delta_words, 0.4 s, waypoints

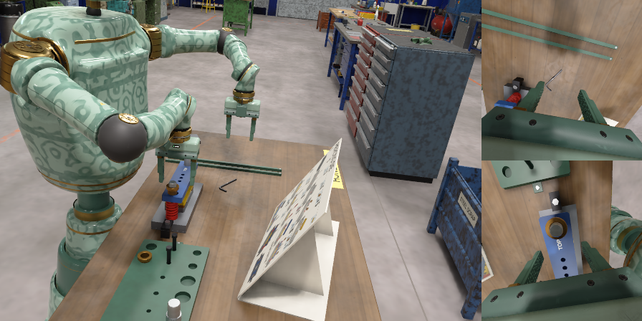R -130 542 1032, 0 100 -2, -100 0 6, 74. L 41 499 1290, 0 100 -1, 100 0 -10, 66. Base. Camera 663, 4 42 91, 100 -9 0

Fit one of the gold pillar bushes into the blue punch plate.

R right 1 away 3 cw 3 L right 0 B500500500
